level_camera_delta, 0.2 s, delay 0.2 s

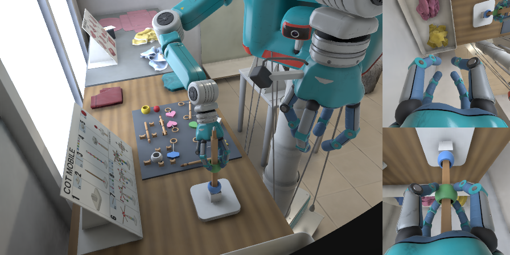R 35 596 576, 11 85 -51, 82 -37 -44, 40, tips 0 -27 123, 27 0 123, 0 26 123, -26 0 123. L 165 276 313, 0 100 0, -73 0 68, 30, tips 0 22 123, 22 0 123, 0 -22 123, -22 0 123. Base. Camera 771, -4 62 78, 100 6 0

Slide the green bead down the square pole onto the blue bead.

R499560500500500500485t500503499i495502499m499496499r506502498 L500500500500500500501i500500500m500500500r500500500 B500500500
